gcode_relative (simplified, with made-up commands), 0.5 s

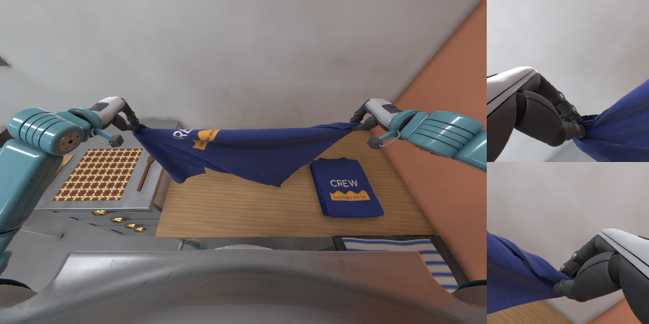R 476 -350 1286, 42 0 -91, 91 0 42, 1, tips 15 37 125, 21 52 126, 2 52 126. L 479 341 1288, 42 0 -91, -91 0 -42, 0, tips 15 -30 125, 21 -44 123, 5 -45 125. Base. Head 0 55. Camera 86 0 1634, 57 0 -82, 0 -100 0

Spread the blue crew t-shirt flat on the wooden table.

T1 G91 G1 X0.2 Y0.3 Z10.6 A0.0 B0.0 C0.0 S0.0
T2 G91 G1 X0.2 Y-0.1 Z10.4
